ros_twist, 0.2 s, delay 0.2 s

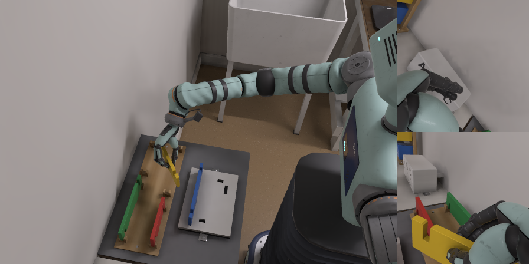R 554 0 125, -37 47 -80, 75 66 4, 4, tips 15 34 102, 18 51 103, 4 50 102. L 400 383 264, 65 -74 -15, -63 -64 44, 81, tips 13 10 103, 18 -89 104, 3 -89 105. Base. Camera 374 611 1032, 11 -63 -77, -98 -21 4

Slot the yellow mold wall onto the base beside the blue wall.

right_twist: {linear: {x: -0.140, y: 0.108, z: 0.003}, angular: {x: 0.07, y: -0.06, z: 1.04}}
right_gripper: {position: 0.000}
right_thumb: {thumb_x: 0.000, thumb_y: 0.000, thumb_z: 0.000}
right_index: {index_x: 0.000, index_y: 0.000, index_z: 0.000}
right_middle: {middle_x: 0.000, middle_y: 0.000, middle_z: 0.000}
left_twist: {linear: {x: 0.000, y: 0.000, z: 0.000}, angular: {x: 0.00, y: 0.00, z: 0.00}}
left_gripper: {position: 0.081}
left_thumb: {thumb_x: 0.000, thumb_y: 0.000, thumb_z: 0.000}
left_index: {index_x: 0.000, index_y: 0.000, index_z: 0.000}
left_middle: {middle_x: 0.000, middle_y: 0.000, middle_z: 0.000}
cmd_vel: {linear: {x: 0.000, y: 0.000}, angular: {z: 0.00}}
